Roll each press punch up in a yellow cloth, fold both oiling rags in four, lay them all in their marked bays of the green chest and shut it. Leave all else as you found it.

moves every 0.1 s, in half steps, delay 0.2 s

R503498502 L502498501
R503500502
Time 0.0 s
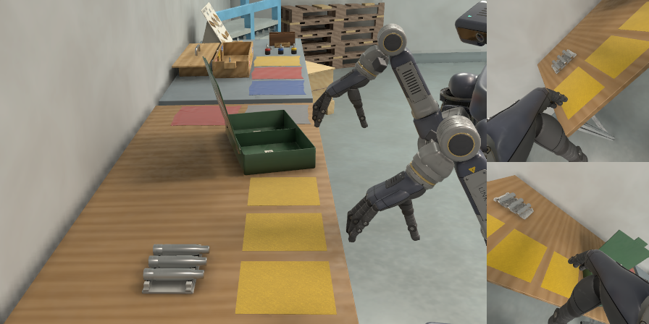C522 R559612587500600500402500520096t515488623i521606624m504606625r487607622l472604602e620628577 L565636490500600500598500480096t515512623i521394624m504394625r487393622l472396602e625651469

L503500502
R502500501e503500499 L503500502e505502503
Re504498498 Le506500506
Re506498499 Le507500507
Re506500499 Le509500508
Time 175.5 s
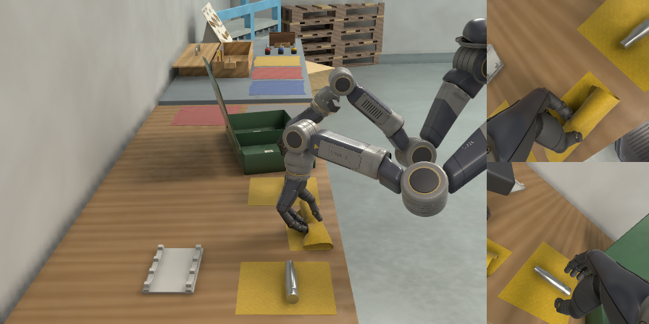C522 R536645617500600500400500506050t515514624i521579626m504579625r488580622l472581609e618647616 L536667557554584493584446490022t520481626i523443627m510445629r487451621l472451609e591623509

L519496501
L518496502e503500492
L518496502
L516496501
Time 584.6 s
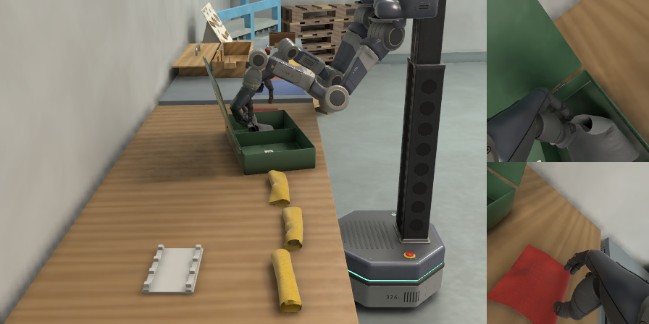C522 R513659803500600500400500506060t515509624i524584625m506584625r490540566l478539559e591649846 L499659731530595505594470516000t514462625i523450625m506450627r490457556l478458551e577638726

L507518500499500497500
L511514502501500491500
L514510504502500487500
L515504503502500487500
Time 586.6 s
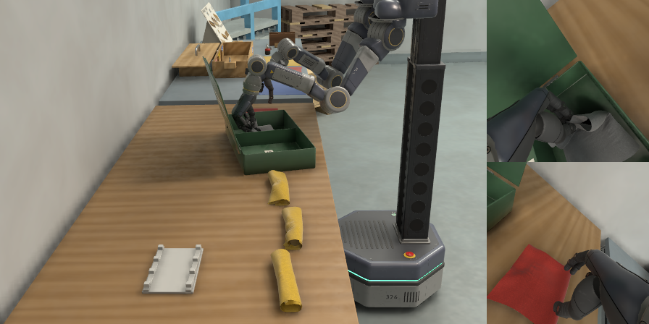C522 R513659803500600500400500506060t515509624i524584625m506584625r490540566l478539559e591649846 L501663731533594505593466516000t514462625i523450625m506450627r490457556l478458551e579639725

L493490500497500519500
L496492499496500517500
L496494499497500515500
L497496501498500511500
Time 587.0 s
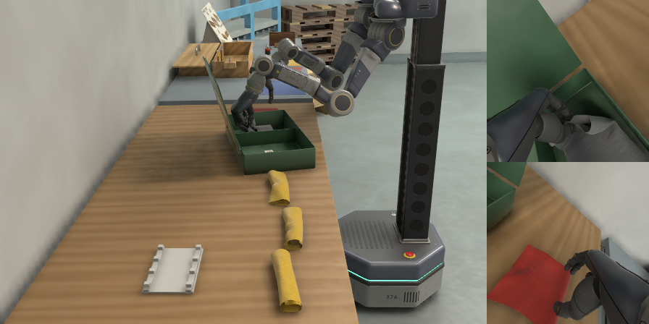C522 R513659803500600500400500506060t515509624i524584625m506584625r490540566l478539559e591649846 L498661731519598503597481516000t514462625i523450625m506450627r490457556l478458551e583642726

L499496502499500509500
L499496502
hold
L502498501499500502500
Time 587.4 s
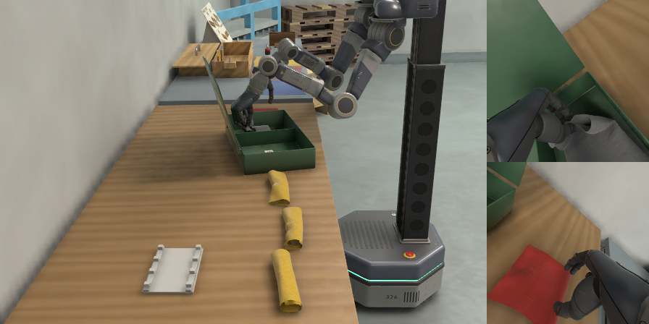C522 R513659803500600500400500506060t515509624i524584625m506584625r490540566l478539559e591649846 L497661730511599502598489516000t514462625i523450625m506451627r490457556l478458551e585644726

hold
hold
L502498501498500511500t504469485i497514494m498516490r499500501
L501498503497500519500t502485493i500501498m499503495r500502503l500500502
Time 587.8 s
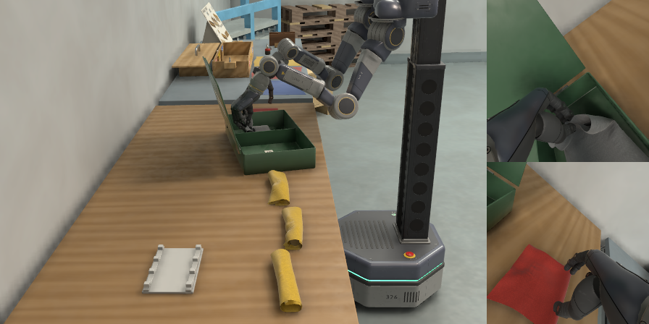C522 R513659803500600500400500506060t515509624i524584625m506584625r490540566l478539559e591649846 L496661730510599502598490516000t514462625i523450625m506451627r490457556l478458551e585644726

L502498501497500522500t501504499i500488501m500486500r500501505l501503505
L502498501497500522500t500511500i500484500m500484500r500501505l501504506
L502500501494500523500t500515501i499485500m500485499r500501504l501502506
L501500503494500523500t500510501i500492500m500494499r500500502
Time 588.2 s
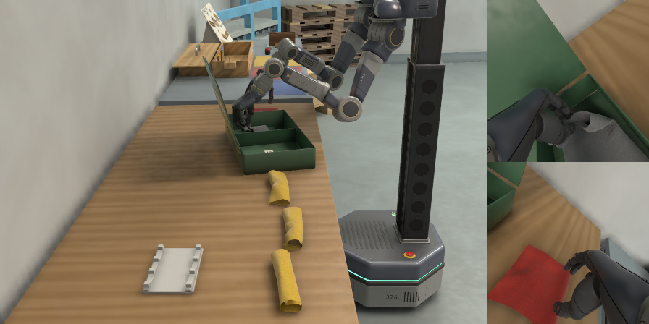C522 R513659803500600500400500506060t515509624i524584625m506584625r490540566l478539559e591649846 L496661730497600500599503517003t515461623i524443626m506443626r490458560l479460555e592649728

L501498503496500524500t500503500i500498500r500500502
L502498501497500522500r500500502
L502500501r500500502
L502500501499500504500
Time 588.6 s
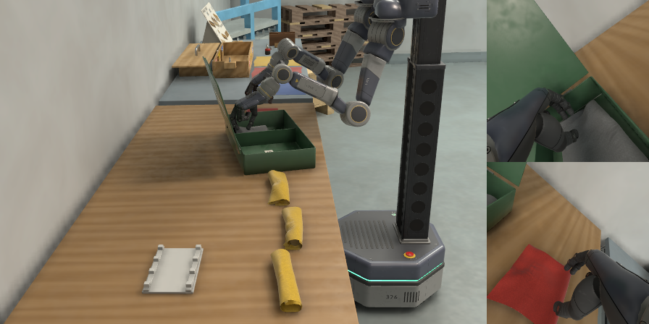C522 R513659803500600500400500506060t515509624i524584625m506584625r490540566l478539559e591649846 L495661730480598496596521516026t515473624i524433625m506433625r490459564l479461559e600654732

Lr500501501
Lr500501501
L503496502
R504500501 L505492503
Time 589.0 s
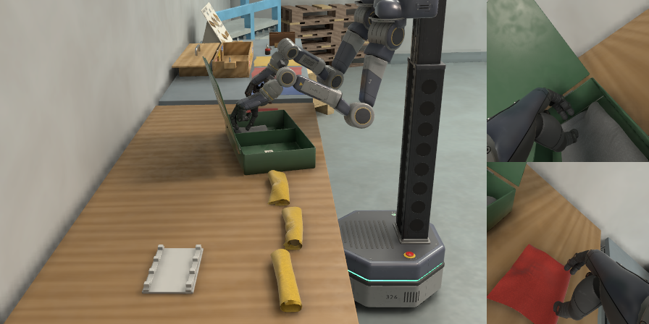C522 R513659803500600500400500506060t515509624i524584625m506584625r490540566l478539559e591649846 L494661730476597496596525516025t515473624i524433625m506433625r490460566l479461559e601655732

R503504499 L506484502499500497500
R501506498 L508474503
R501508498 L512466503501500498500
R502510497 L518460502499500497500
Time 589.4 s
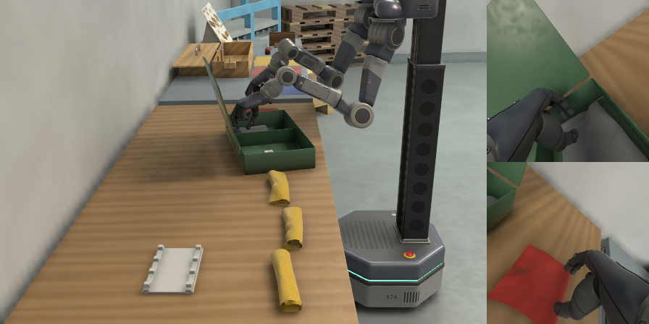C522 R513660803500600500400500506060t515509624i524584625m506584625r490540566l478539559e591649846 L495659730477597496596523516025t515473624i524433625m506433625r490460566l479461559e599654732

R503510495 L523456498501500496500
R503510495 L529458496502500494500
R502512497 L537460491500500493500e490488479
R501514496 L541464489501500491500
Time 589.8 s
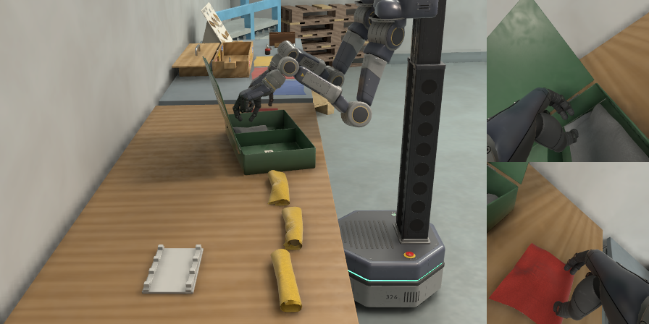C522 R513662802500600500400500506060t515509624i524584625m506584625r490540566l478539559e592649846 L499650730479598497596521516025t515473624i524433625m506433625r490460566l479461559e597653730

R501512496 L542468487503500492500
R502510497 L542472487503500492500
R502510497 L539474488500500493500
R503510499 L536476490500500493500
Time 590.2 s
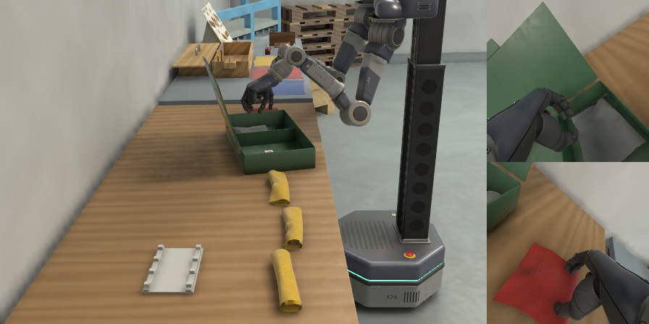C522 R513665800500600500400500506060t515509624i524584625m506584625r490540566l478539559e592650845 L508643727485599498597515517025t515473624i524433625m506433625r490460566l479461559e596651726

R502508501 L531478490
R502506501 L527482492501500496500
R502504501 L521484494501500496500
R502504501 L515488496501500496500
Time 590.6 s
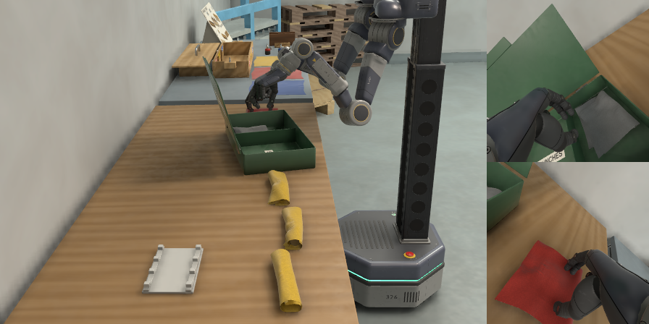C522 R513667800500600500400500506060t515509624i524584625m506584625r490540566l478539559e593650846 L515639724489599498598511517025t515473624i524433625m506433625r490460566l479461559e596650724

R502504501 L511492498
L507494500
hold
hold
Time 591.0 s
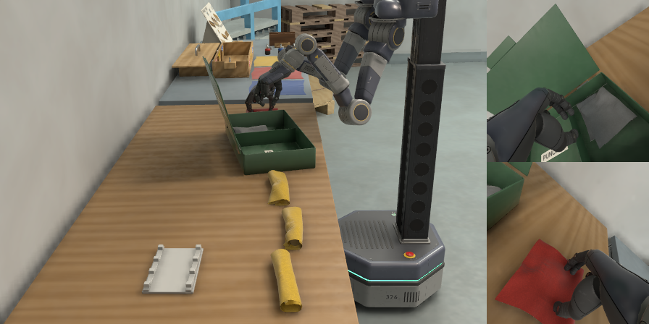C522 R513668800500600500400500506060t515509624i524584625m506584625r490540566l478539559e593650846 L518637723491600498598509517025t515473624i524433625m506433625r490460566l479461559e595649723

hold
hold
hold
R502498504
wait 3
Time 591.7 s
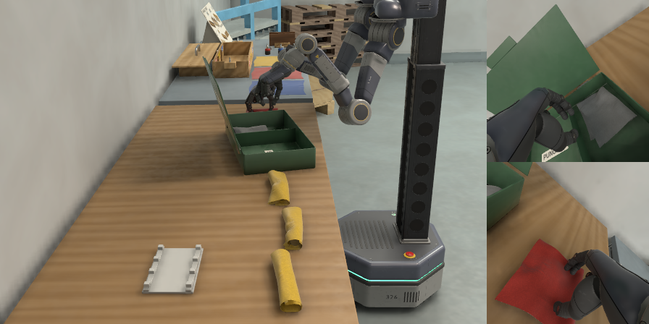C522 R513668800500600500400500506060t515509624i524584625m506584625r490540566l478539559e594650846 L518636723491600498598509517025t515473624i524433625m506433625r490460566l479461559e595649723

R502502501
R502506501
R503506502
R503506502
R503508502499500497500
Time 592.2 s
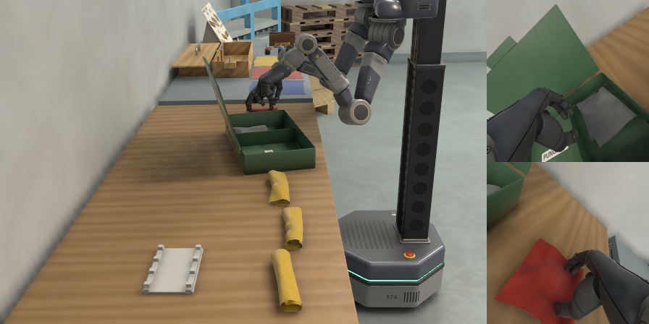C522 R513669800500600500400500506061t515509624i524584625m506584625r490540566l478539559e594651846 L518636723491600498598509517025t515473624i524433625m506433625r490460566l479461559e595649723

hold
R503508502
R503510502
hold
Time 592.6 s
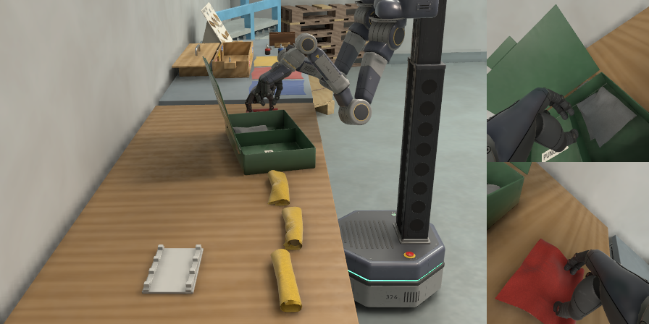C522 R513669800500600500400500506061t515509624i524584625m506584625r490540566l478539559e594650846 L518636723491600498598509517025t515473624i524433625m506433625r490460566l479461559e595649723

hold
R503510507
R503510509t501501500
R503510517
R503510524i499500500
R504510529
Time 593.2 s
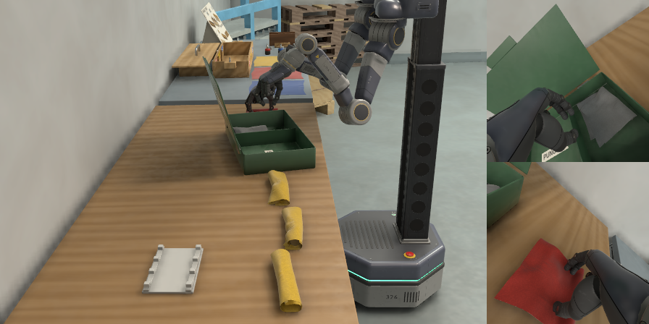C522 R513669801500600499400500505061t517509624i524584625m507584625r490540566l478539559e594651846 L518637723491600499598509517025t515473624i524433625m506433625r490460566l479461559e595649723

R507510533t498501500
R507510533t497501500
R505510535
R505510535t497501500
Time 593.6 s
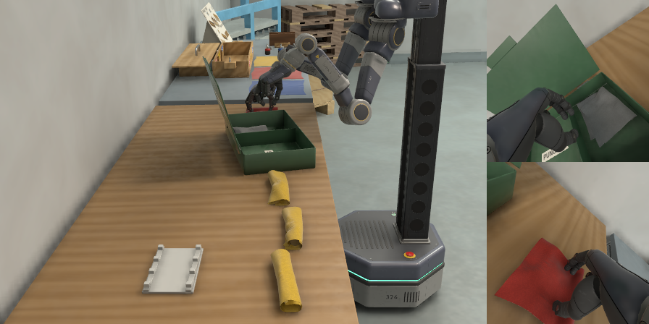C522 R513669806500600499400500505060t517509624i523584625m507584625r490540566l478539559e596652849 L518636723491600498598509517025t515473624i524433625m506433625r490460566l479461559e595649723

R505510535
R505510535t497500500
R505510532m499501501
R504510529
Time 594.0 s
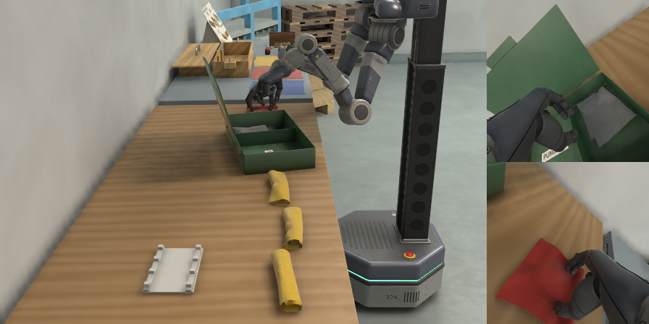C522 R514669813500600499400500505060t516510624i523584625m507584625r490540566l478539559e598654851 L518636723491600498598509517025t515473624i524433625m506433625r490460566l479461559e595649723

R504510527i501500500
R504510519
hold
hold
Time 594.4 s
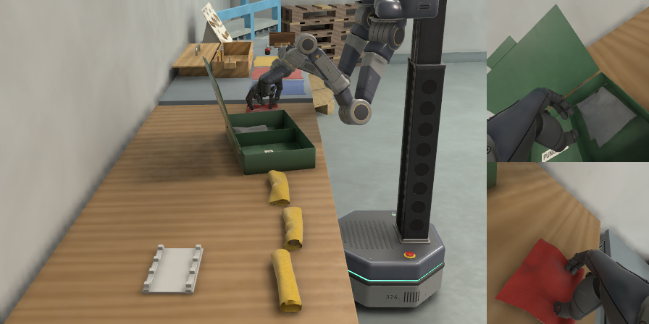C522 R514669817500600499400500505060t515509624i524584625m506584625r490540566l478539559e599654852 L518636723491600498598509517025t515473624i524433625m506433625r490460566l479461559e595649723

hold
R504510515
R505510525
R505510532
R505510535
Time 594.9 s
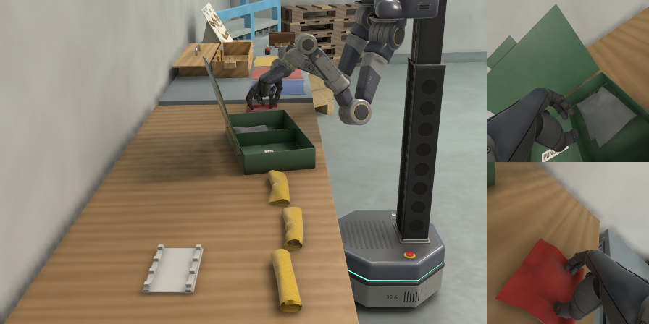C522 R514669819500600500400500505060t515509624i524584625m506584625r490540566l478539559e600655853 L518636723491600498598509517025t515473624i524433625m506433625r490460566l479461559e595649723

R505510535
R505510535i499500500
R506510538
R506510538
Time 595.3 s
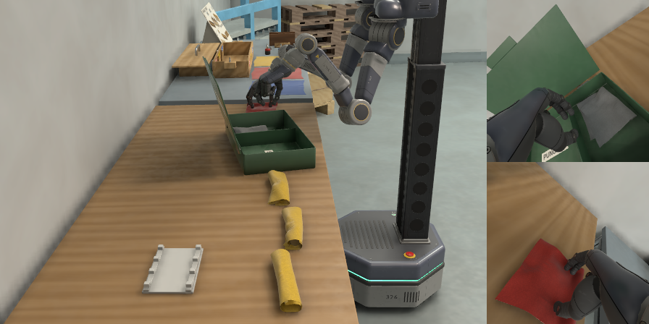C522 R514669824500600499400500505060t515509624i524584625m506584625r490540566l478539559e602656855 L518636723491600498598509517025t515473624i524433625m506433625r490460566l479461559e595649723

R505510535
R505510532m500501500
R504510529
R505510528t499501501
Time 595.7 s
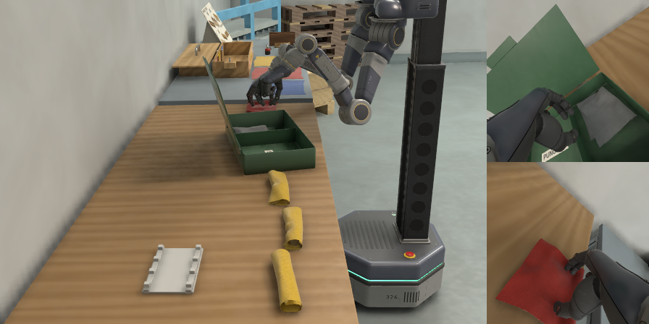C522 R515669831500600500400500505060t515509624i523584625m506584625r490540566l478539559e604657857 L518636723491600498598509517025t515473624i524433625m506433625r490460566l479461559e595649723

R504510522i501500501m500500501
R504510519
R503510517
R504510515t499503500i500499500m500498500
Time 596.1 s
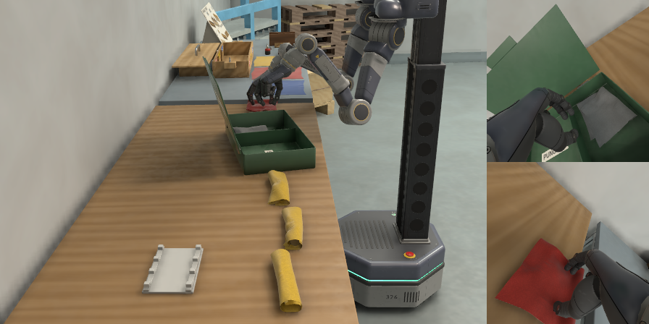C522 R515669835500600499400500505060t515509625i524585626m506585625r490540566l478539559e605657857 L518636723491600498598509517025t515473624i524433625m506433625r490460566l479461559e595649723

Rt500510499i499495499m500494499r500501498l501500498
Rt501518498i499491499m499491498r500500497
Rt500519497i499490499m499490498r500500497l501500497
Rt500513498i500492499m500492499r500500497
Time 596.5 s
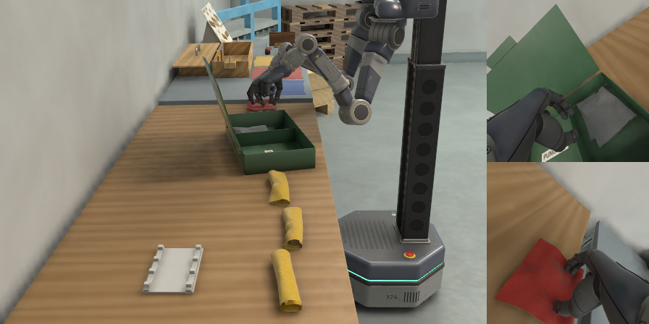C522 R515669837500600500400500506054t516513625i524582626m507581625r490540565l479540558e605657858 L518636723491600498598509517025t515473624i524433625m506433625r490460566l479461559e595649723

Rt500505499i500494499m500495500l500500498
R503504502502500501500t500496501i500499500m500501501r500500499l500500499
R503498502501498503500t499487502i500508501m500510502r500500502l500500502
R503488502501498503500t499480502i500514501m500515502r500500504l500500502
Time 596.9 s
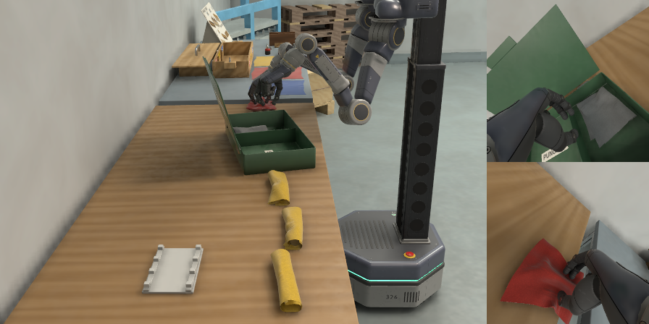C522 R515669837500600500400500506031t516527623i524574624m506572624r490540561l479540555e605657858 L518636723491600498598509517025t515473624i524433625m506433625r490460566l479461559e595649723

R503480502499496504500t499481501i500513501m500513501
R501472506501494510500t500487500i500507500l500500502
R499470512500494514500t500496499r500500501
R496476517499492519500
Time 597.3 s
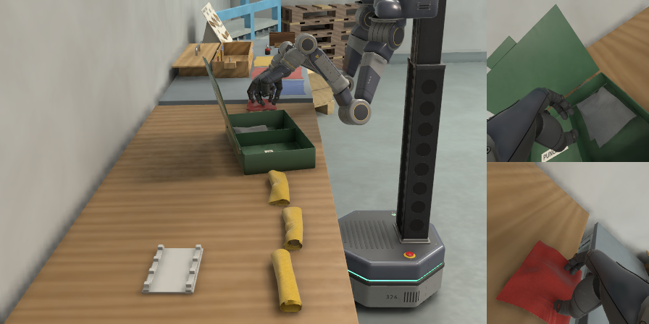C522 R515666838497600500400497503066t515507625i524588626m506587626r490540565l479540557e606657858 L518636723491600498598509517025t515473624i524433625m506433625r490460566l479461559e595649723

R496482521498490525500l500500501
R496488524497488527500
R495490526497488527500
R495490526498488528500
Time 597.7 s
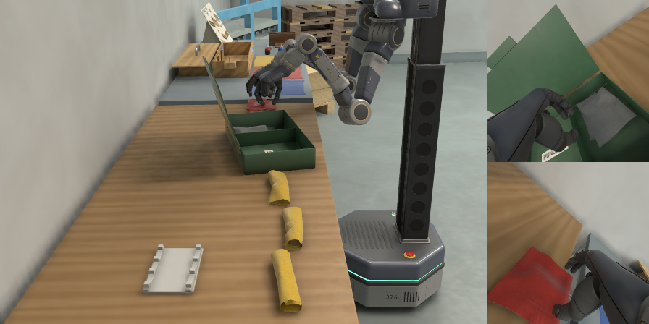C522 R513661841481598498402481497069t515505624i524589626m506588626r490540566l478539559e612660860 L518636723491600498598509517025t515473624i524433625m506433625r490460566l479461559e595649723

R496490524498488525500
R496492521497490522500
R497494519498492521500
R499496516498494518500
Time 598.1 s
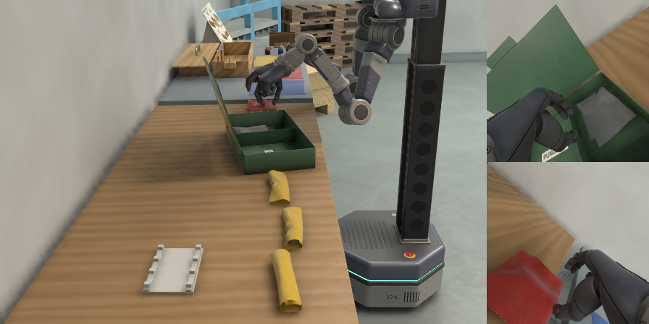C522 R511659846463593494408463488069t515505624i524589626m506588626r490540566l478539559e621661860 L518636723491600498598509517025t515473624i524433625m506433625r490460566l479461559e595649723

R498496513498494513500
R498496511499496509500
R500498507500498507500
hold
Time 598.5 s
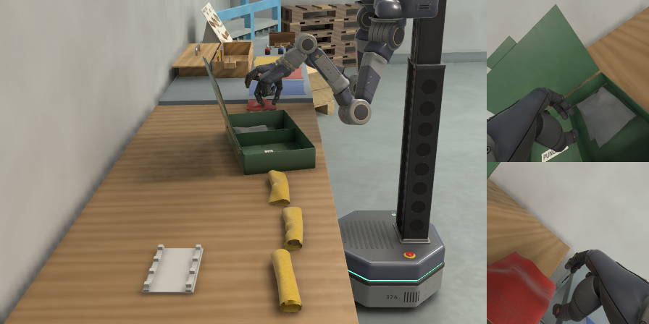C522 R510658849453588491414452484069t515505624i524589626m506588626r490540566l478539559e625662860 L518636723491600498598509517025t515473624i524433625m506433625r490460566l479461559e595649723

R502498501
hold
hold
hold
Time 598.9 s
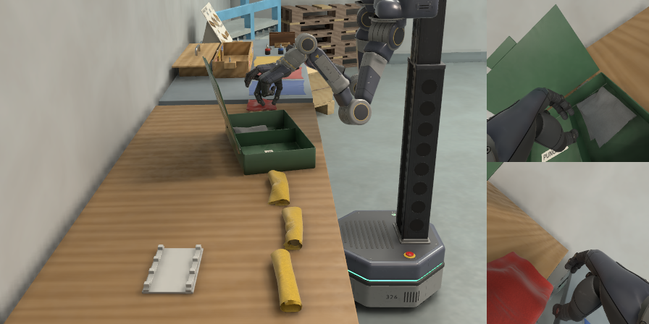C522 R509658850451587491415450484069t515505624i524589626m506588626r490540566l478539559e625662860 L518636723491600498598509517025t515473624i524433625m506433625r490460566l479461559e595649723

hold
R502502501499500502500
R499506502
R499510502
R499512502499500502500
R499516502
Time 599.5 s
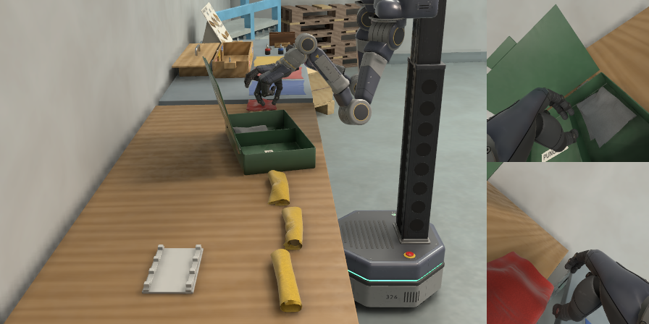C522 R509659850450586491415450484069t515505624i524589626m506588626r490540566l478539559e626662860 L518636723491600498598509517025t515473624i524433625m506433625r490460566l479461559e595649723

R498518503499500504500
R496520502
R497522501
R500520500501500503500
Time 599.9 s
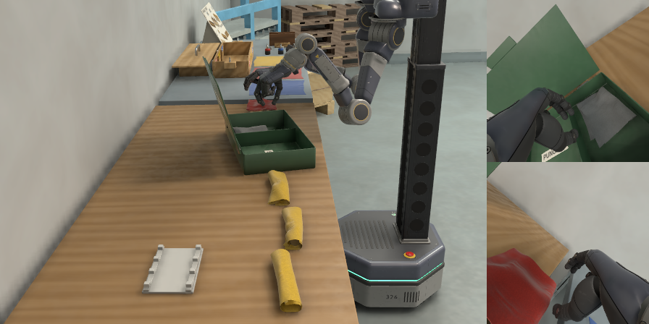C522 R508663850449585490416448484069t515505624i524589626m506588626r490540566l478539559e628662859 L518636723491600498598509517025t515473624i524433625m506433625r490460566l479461559e595649723

R501520498
R501520498
R501520498
R502520497500498500500
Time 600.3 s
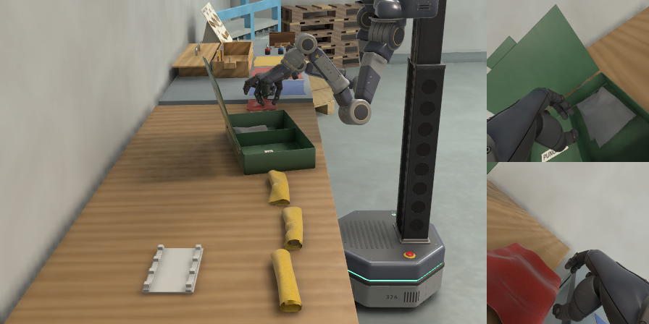C522 R507668850448585491417447484069t515505624i524589626m506588626r490540566l478539559e629662859 L518636723491600498598509517025t515473624i524433625m506433625r490460566l479461559e595649723

R502516494
R501508488500496500500
R502502482500492500500
R502500479500492500500
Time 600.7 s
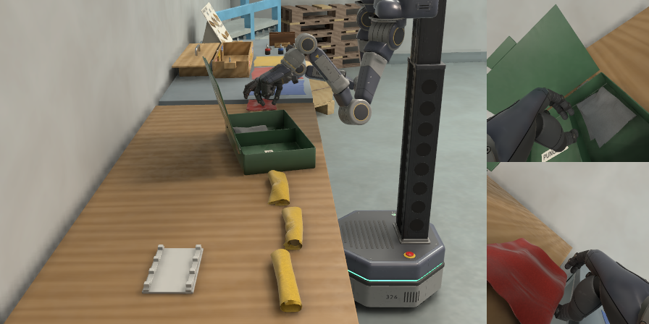C522 R507671848448585490417447483069t515505624i524589626m506588626r490540566l478539559e630662859 L518636723491600498598509517025t515473624i524433625m506433625r490460566l479461559e595649723

R502498479498492499500
R502498479500492500500
R501498481500492500500
R501490484499488502500
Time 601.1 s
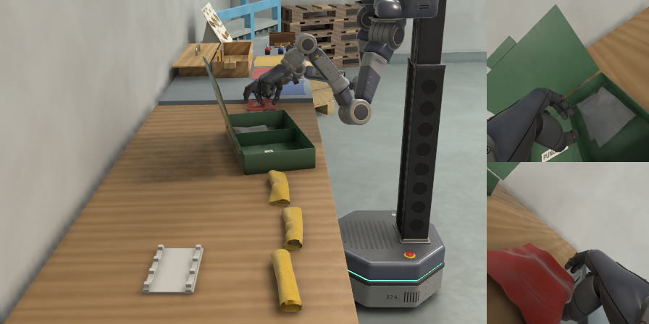C522 R507671843449585486418447477069t515505624i524589626m506588626r490540566l478539559e629662859 L518636723491600498598509517025t515473624i524433625m506433625r490460566l479461559e595649723

R502484489499482502500
R503480495500480500500
R502480497500480500500t502501501
R505484496500478500500t501501501
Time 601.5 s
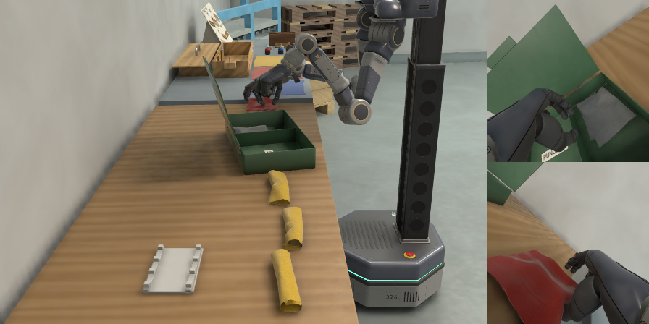C522 R508669840451585480422447468069t514505624i524589626m506588626r490540566l478539559e626662860 L518636723491600498598509517025t515473624i524433625m506433625r490460566l479461559e595649723

R505488496500474500500
R505488496500472500500
R505490496498470499500
R505492496497470501500
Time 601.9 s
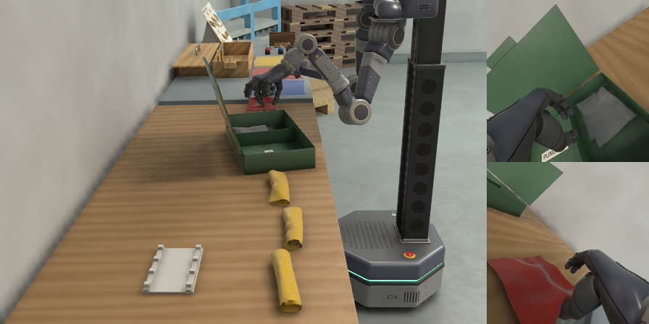C522 R508666839455585471429447454068t515505625i524589626m506588626r490540566l478539559e621661862 L518636723491600498598509517025t515473624i524433625m506433625r490460566l479461559e595649723

R507494497498472503500
R508494496498472503500
R507494497496472502500
R507496497497472501500
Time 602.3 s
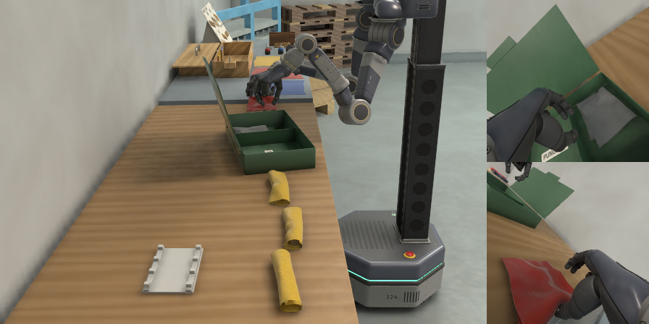C522 R510664837461584461442445440068t515506625i524589626m506588626r490540566l478539559e614660865 L518636723491600498598509517025t515473624i524433625m506433625r490460566l479461559e595649723

R507496497497472501500
R507496497496472502500
R508498498496472502500
R508498498497472501500
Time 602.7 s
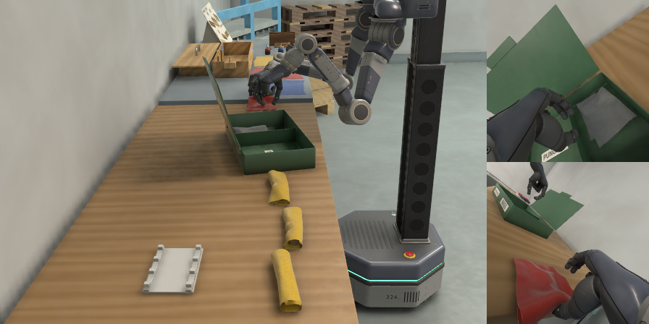C522 R511664836470582451457443430068t515506625i524589626m506588626r490540566l478539559e607657868 L518636723491600498598509517025t515473624i524433625m506433625r490460566l479461559e595649723

R506498499497472501500
R506496499497472501500
R508496498497474501500
R507498497496476502500e469480518
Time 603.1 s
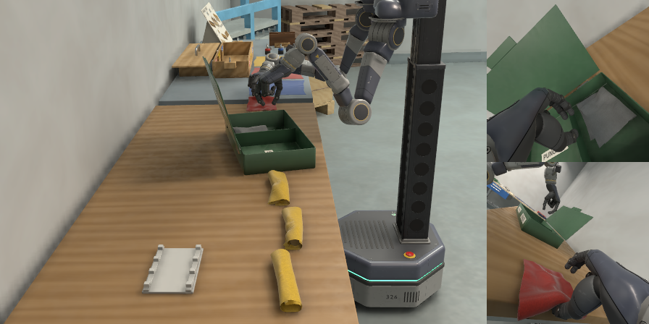C522 R513663835482580444475441424068t515506625i524589626m506588626r490540566l478539559e600653872 L518636723491600498598509517025t515473624i524433625m506433625r490460566l479461559e595649723

R506498499497480501500
R504498501497484501500
R504498498497486501500
R504498498500490500500
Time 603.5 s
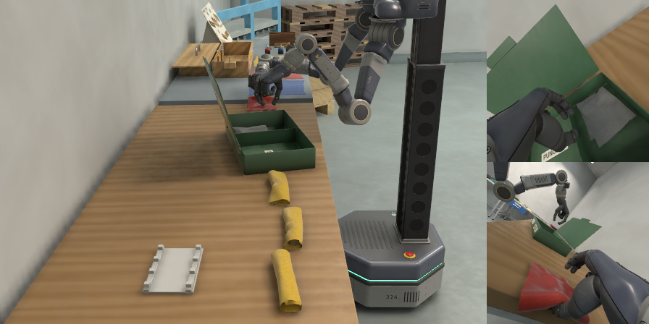C522 R514663835489579440485439422068t515506625i524589626m506588626r490540566l478539559e594650875 L518636724491600498598509517025t515473624i524433625m506433625r490460566l479461559e595649723

R503498499500492500500
hold
hold
R504502505t500499500i500499500m500498500
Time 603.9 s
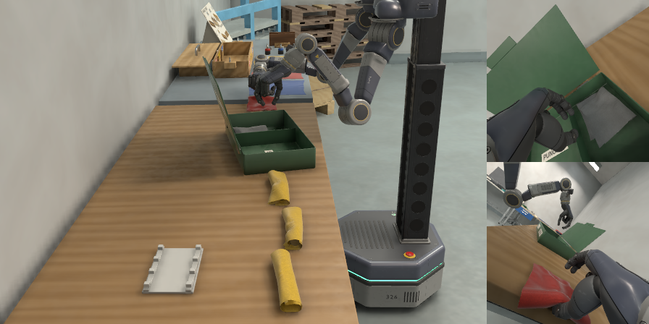C522 R514663835492579439490438422068t515506625i524589626m506588626r490540566l478539559e591648875 L518636723491600498598509517025t515473624i524433625m506433625r490460566l479461559e595649723

R504504508t500502500i500496500m500495500
R503504509
R503504509i500496500m500495500
R503506509t500503500i500496500m500495500
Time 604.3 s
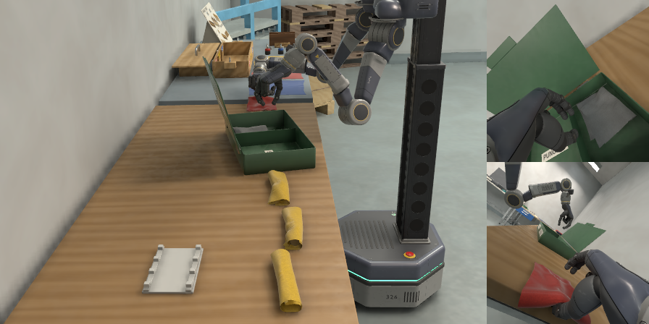C522 R514664836492579439490438422063t515507625i524585626m506584626r490540566l478539559e591648875 L518636723491600498598509517025t515473624i524433625m506433625r490460566l479461559e595649723

R502506508i500496500m500495500
R502506508i500495500m500495500
R502504511497500501500t500503500i500495500m500494500
R503504509i500495500m500494500
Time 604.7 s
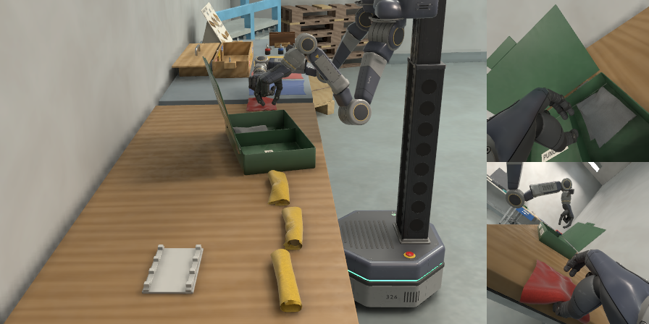C522 R514665838492579439490438422055t515509625i524580626m506578626r490540566l478539559e591648876 L518636723491600498598509517025t515473624i524433625m506433625r490460566l479461559e595649723

R503504509t500503500i500495500m500494500
R503506509t500504500i500495500m500494500
R503506509t500504500i500494500m500494500
R503504509t500505500i500494500m500494500
